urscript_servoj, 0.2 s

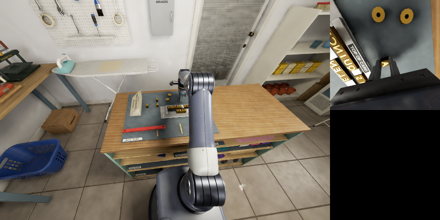R joints 5 60 49 0 71 -91, 667 -58 34, 0 0 -100, 100 -8 0, 24. Torso joints 512. Base. Head -6 49. Camera 20 145 655, 66 -7 -75, -11 -99 0
servoj([0.0959, 1.0478, 0.8509, -0.0003, 1.2439, -1.5878])
rq_move(200)
set_torso([0.512])
set_base([0.000, 0.000, 0.0000])
set_head([-0.1107, 0.8486])

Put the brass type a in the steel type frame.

servoj([0.0951, 1.0473, 0.8511, -0.0004, 1.2449, -1.5893])
rq_move(229)
set_base([0.000, 0.000, 0.0001])
